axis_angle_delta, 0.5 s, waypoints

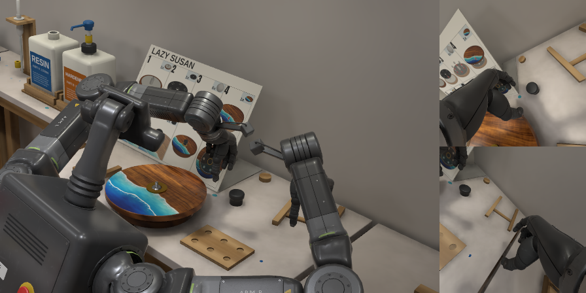R 572 -208 128, 0 1 -100, 95 31 0, 47, tips 15 4 123, 15 89 124, 6 43 74, -10 40 66, -22 39 60. L 600 69 97, -1 0 -100, -92 -38 1, 55, tips 15 -12 125, 23 -83 125, 6 -82 125, -10 -40 66, -21 -39 59. Camera -443 -940 890, 64 63 -45, 72 -69 7

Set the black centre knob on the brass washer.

right position: -0.1 0.0 0.0; rotation: 0.87 -0.42 -0.27 0.5; gripper: 4.7; thumb: -0.1 0.0 0.0; index: 0.0 0.0 0.0; middle: 0.0 0.0 0.0; ring: 0.0 0.0 0.0; little: 0.1 0.0 -0.1
left position: 3.7 -2.5 -3.8; rotation: 0.03 -0.07 1.00 8.4; gripper: 5.5; thumb: -0.1 0.1 0.0; index: 0.0 0.0 0.0; middle: 0.0 -0.1 0.1; ring: 0.0 0.0 0.0; little: 0.0 0.0 0.0
